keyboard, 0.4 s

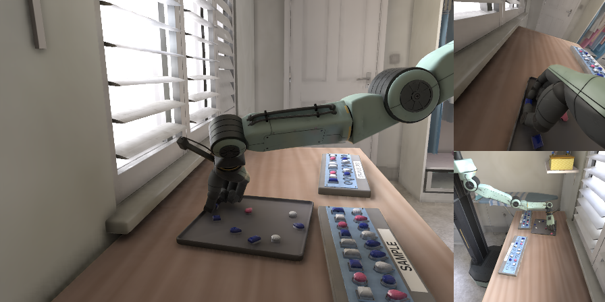R -38 327 794, -31 94 14, 41 0 91, 6, tips 22 35 129, 25 67 131, 8 52 89, -13 48 80. Base. Camera 333, -1 22 97, 100 3 0

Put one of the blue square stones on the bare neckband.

> d1 r2 x4 thumb 0 4 -2 index 0 0 -2 middle 0 0 -4 ring 0 0 -4
